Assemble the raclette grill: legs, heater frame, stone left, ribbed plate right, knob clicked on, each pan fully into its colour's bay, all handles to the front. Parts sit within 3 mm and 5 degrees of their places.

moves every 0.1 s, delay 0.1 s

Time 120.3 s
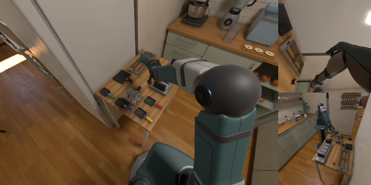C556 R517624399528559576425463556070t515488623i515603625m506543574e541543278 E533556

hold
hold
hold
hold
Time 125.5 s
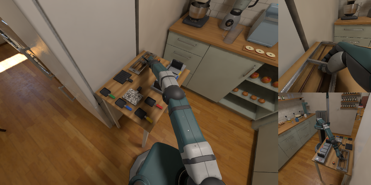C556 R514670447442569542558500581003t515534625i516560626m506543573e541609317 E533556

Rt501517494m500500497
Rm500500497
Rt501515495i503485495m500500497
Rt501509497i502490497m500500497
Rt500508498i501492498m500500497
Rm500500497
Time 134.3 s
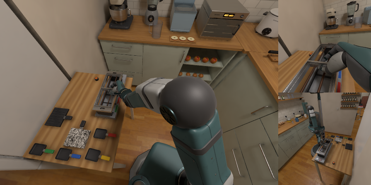C556 R455645355423561517517495598003t516534624i516559626m506545563e523546275 E533556

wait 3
Rt503513496i502487496
R500499499t501505499i500496499
Rt500499500i500501500
Rt500497500i500503500
Rt500495500i500504500
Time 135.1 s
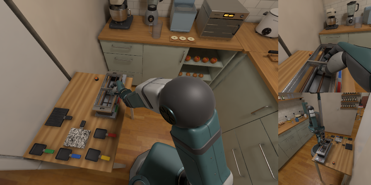C556 R455646355422561517517495598005t516533624i516561626m506545563e523546275 E533556

Rt500491500i499508499m500498503
Rt499494500i499506499m500497505
Rm500500506
Rm500500505
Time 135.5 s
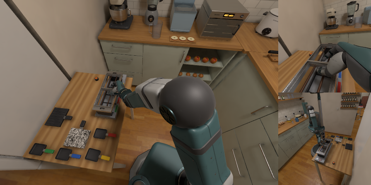C556 R455645355422561517517495598015t515525624i515568625m506542567e523546275 E533556

Rm500500505
Rm500500504
Ri500499500m500501505
Rm500501506
Rm500501506
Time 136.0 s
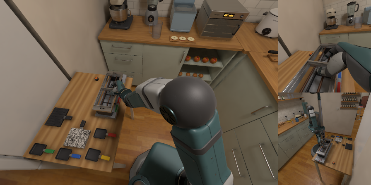C556 R455645355423561517517495598016t515525624i515569625m506543572e523546275 E533556

Rm500502506
R499502500m499503505
R499498500
R499493500
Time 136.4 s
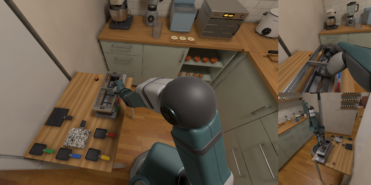C556 R455645355423561517517495598016t515525624i515568625m506544576e523546275 E533556

R498484500
R499477498500500500500t500495500i500505500m500500499
R500477495500498496500m500500498
R499480493500496493500t500496500
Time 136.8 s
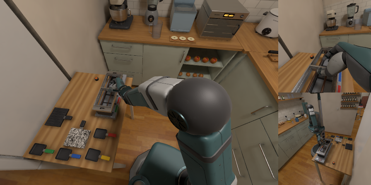C556 R455638354423562516517495598020t515523624i516570625m506545578e525543271 E533556

R499482491500495491500m500499498
R499484490500494490500
R500488492500495492500
R499492495500497495500m500499498
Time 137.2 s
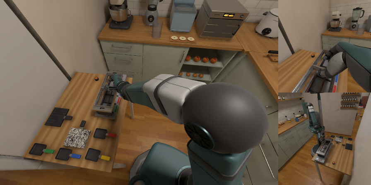C556 R455631351431571511509493599024t515520624i516573625m506544576e529538265 E533556

hold
hold
hold
B502500502
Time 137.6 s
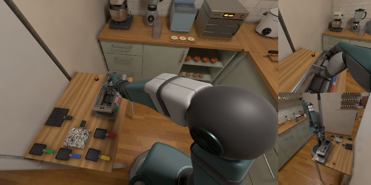C556 R455630350433573509507493600023t515520624i516573625m506544574e531537263 E533556

B507500509
R501500500 B515500520
R501500500 B523501531
R500500500 B531501541
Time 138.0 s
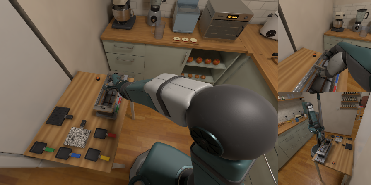C556 R455630350433573509507493600023t515520624i516573625m506544574e530537262 E533556

B538502549
B545502557
B550503564
R499500500500500500500 B555504569
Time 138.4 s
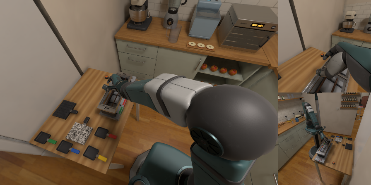C556 R455630349433573509507493600023t515520624i516573625m506544574e530537261 E533556

B559504574
B561504576
B562505579
B564505581
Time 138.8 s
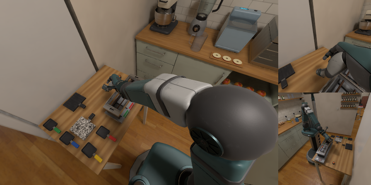C556 R454630349432573509506493600023t515520624i516573625m506544574e530537260 E533556

B563505579
B562505577
B560505574
B556504569
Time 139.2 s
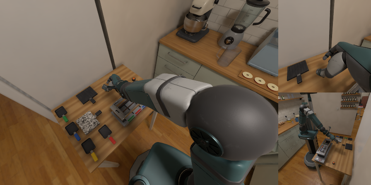C556 R455630349433573509506493600023t515520624i516573625m506544574e530537260 E533556

R500500500 B551504563
B546503557
B540503549
R500500500 B534502541
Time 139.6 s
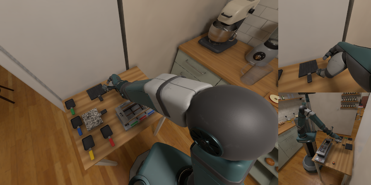C556 R455630349433573509506493600023t515520624i516573625m506544574e530537261 E533556

B526502531
B519501521
R501499499 B511501513
R501499500 B504501509
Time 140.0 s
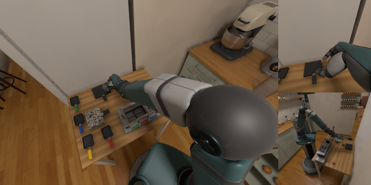C556 R455630349433573509506493600023t515520624i516573625m506544574e530537262 E533556

B500501518
R499500499 B499501535
B500501546
B501501543
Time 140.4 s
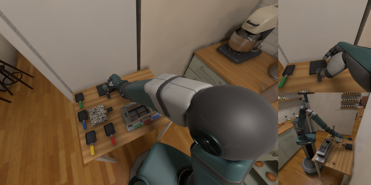C556 R455630349433573509506493600023t515520624i516573625m506544574e531537263 E533556

B501501527
hold
R501500500
hold
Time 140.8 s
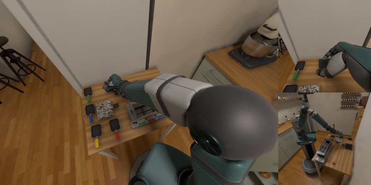C556 R455630350433573509507493600023t515520624i516573625m506544574e531537263 E533556

hold
hold
R500502498500499499500
R500506497500498497500
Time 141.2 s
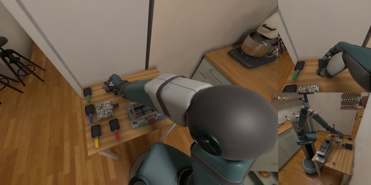C556 R455630349433573509506493600023t515520624i516573625m506544574e531537263 E533556

R500511494500496493500
R500516491500493490500
R500523487500490487500
R500527484500488485500
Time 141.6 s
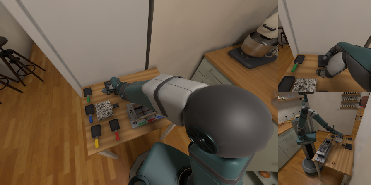C556 R455636346441581504498493600023t515520624i516573625m506544574e530538263 E533556

R500530483500487484500
R500530483500486484500
R500529484500486485500
R500527486500488487500
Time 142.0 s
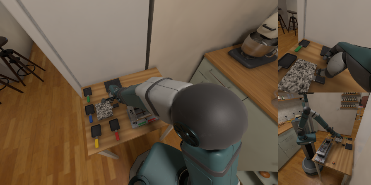C556 R456649339462592495477496597023t515520624i516573625m506544574e526540266 E533556

R500527490499492491500
R500526494499495495500
R500521497
R500514499
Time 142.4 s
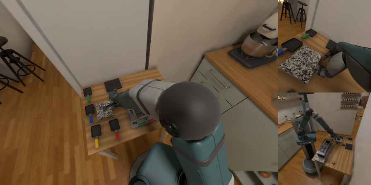C556 R457661335474596490466500594023t515520624i516573625m506544574e521544270 E533556

R500506500500500500500
R500501500
hold
hold
R500503501
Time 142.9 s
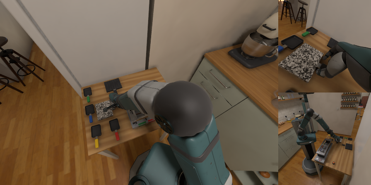C556 R457663335474596490466500594023t515520624i516573625m506544574e520546271 E533556

R500507501
R500511501
R500512501
R500511501
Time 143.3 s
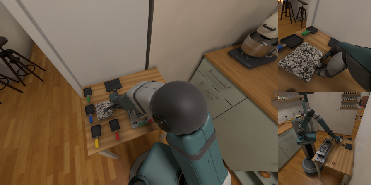C556 R457666335474596490466500594023t515520624i516573625m506544574e519547273 E533556

R500508500
hold
R500501499
Rt500505500i499496500
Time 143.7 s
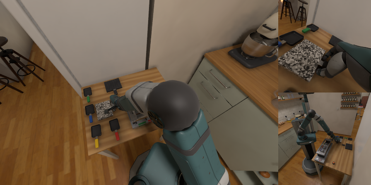C556 R456670335474596490466500594023t515520624i516573625m506544574e517549275 E533556

hold
Rt500505500i500496500
Rt500504500i500496500
R500500500501500500500t500504500i500496500
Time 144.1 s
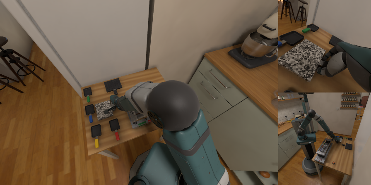C556 R456670335474596490466500594017t515525624i515570625m506543574e517549275 E533556

Rt500504500i500496500
Rt500504500i500495500
R500500500500500500500t500504500i500495500
Rt500504500i500495500
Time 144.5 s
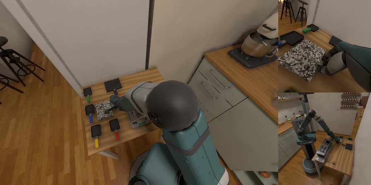C556 R456670335474596491465500594010t515529624i515566625m506543574e517549275 E533556

Rt500504499i500495499
Rt501513496i502487496m500500497
Rt502521492i504480492
R501499500t501518494i503483494m500500497
Rt500513496i501487496m500500497
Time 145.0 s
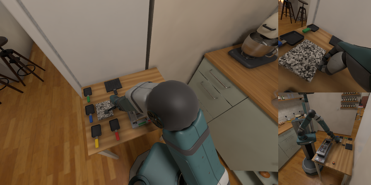C556 R456670335474596491465500594004t516533624i516561625m506543572e517549275 E533556

Rt500515495i501484495m500500497
Rt500514495i502486495m500500497
Rt501513496i502488496m500500497
Rm500500497
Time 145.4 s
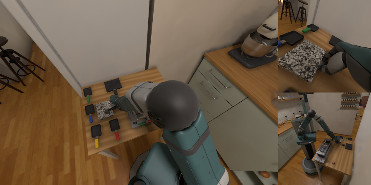C556 R457670335474596491465500594004t515533624i516561625m506544568e517549275 E533556

Rm500500497
hold
Rm500501498
R500498500
hold
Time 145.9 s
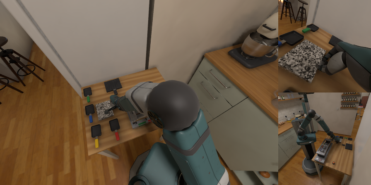C556 R457670335474596491465500594005t515533624i516561625m506544564e517549275 E533556

hold
hold
R499495499
R498490499
R497486498500499500500
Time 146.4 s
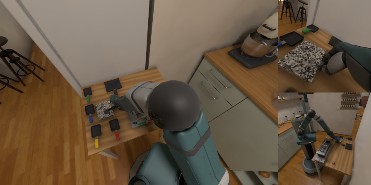C556 R456668335474596491465500594005t515533624i516561625m506545564e517549274 E533556

R496484498t502514495i503486495m500500499
R495482498500499500500t502518494i503483494
R495482497500499500500t503521493i503480492
R494482497500499500500t503523491i503477490
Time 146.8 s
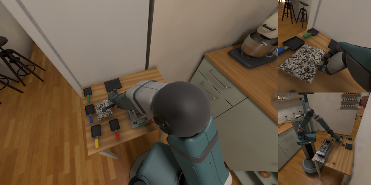C556 R455662335474596490464500593005t514533624i516561625m506545563e519546271 E533556

R494482497t505526489i505474488
R495482497500499501500t506529487i506472486
R496482498500500502500
R497481500499502503500
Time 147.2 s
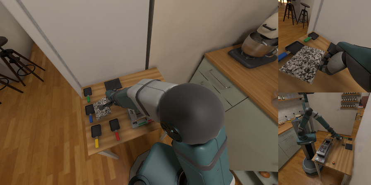C556 R453655334475596490463499593004t514534624i515561625m506545563e522543268 E533556

R497478503499504504500
R497471507498507507500
R498463510498510509500
R498457513498511511500
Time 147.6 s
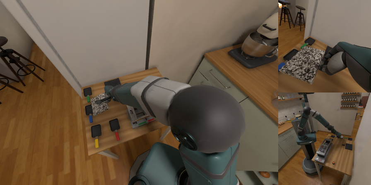C556 R452645337467594491471499596004t514534624i515561625m506545563e525540265 E533556

R498456514498511511500
R498461512498510510500
R499469509498508509500
R499478506499506507500
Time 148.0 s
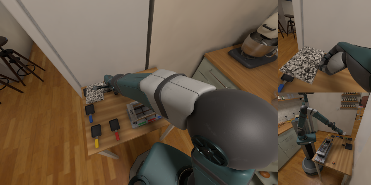C556 R452628343453588495486498599004t514534624i515561625m506545563e530537260 E533556

R499486503499503504500
R499493501
hold
hold
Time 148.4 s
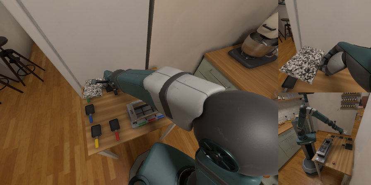C556 R452623345450586496491499600004t514534624i515561625m506545563e532536259 E533556

R499498498500500502500
Rt507529487
hold
hold
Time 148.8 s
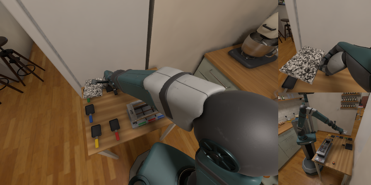C556 R452623345449586497491498600004t514534624i515561625m506545563e532536259 E533556

hold
R498499498
R498499497
hold
hold
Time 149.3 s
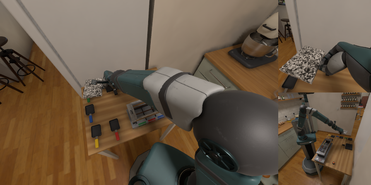C556 R451623345449586497491498600004t514534624i515561625m506545563e532536259 E533556

hold
B499500498
B495500493
B488500486
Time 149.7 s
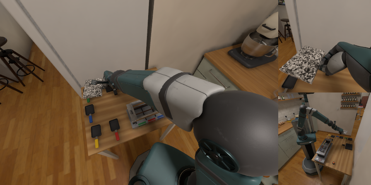C556 R451623345449586497491498600004t514534624i515561625m506545563e532536259 E533556

B481500480
Rt508529487i506472487 B474500476
B468500470
R499498498 B462501463
